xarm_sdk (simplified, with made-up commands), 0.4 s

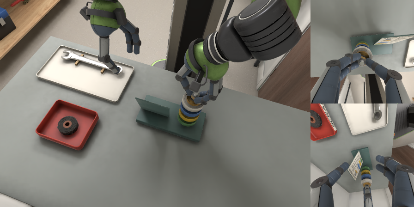R 535 -271 185, 12 27 -96, -91 42 0, 63, tips 0 -41 146, 12 40 146, -12 39 146. L 613 -84 164, 2 2 -100, -43 -90 -2, 10, tips 0 15 144, 12 -11 146, -12 -14 146. Base. Camera 922 -186 596, -53 1 -85, -7 100 5
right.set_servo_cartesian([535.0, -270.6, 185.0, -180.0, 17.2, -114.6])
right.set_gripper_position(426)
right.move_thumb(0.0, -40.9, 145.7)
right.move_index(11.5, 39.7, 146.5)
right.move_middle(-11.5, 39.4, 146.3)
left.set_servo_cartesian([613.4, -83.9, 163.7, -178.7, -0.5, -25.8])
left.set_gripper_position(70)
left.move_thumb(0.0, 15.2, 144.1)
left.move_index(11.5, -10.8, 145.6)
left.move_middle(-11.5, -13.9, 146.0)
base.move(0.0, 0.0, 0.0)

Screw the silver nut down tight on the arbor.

right.set_servo_cartesian([535.6, -270.5, 184.8, -180.0, 17.2, -114.6])
right.set_gripper_position(429)
right.move_thumb(0.0, -40.8, 145.8)
right.move_index(11.5, 40.0, 146.5)
right.move_middle(-11.5, 38.8, 146.3)
left.set_servo_cartesian([610.9, -83.1, 164.2, -177.9, -1.7, -76.6])
left.set_gripper_position(54)
left.move_thumb(0.0, 14.8, 143.8)
left.move_index(11.5, -10.5, 145.5)
left.move_middle(-11.5, -13.7, 145.8)
base.move(0.1, 0.0, 0.0)
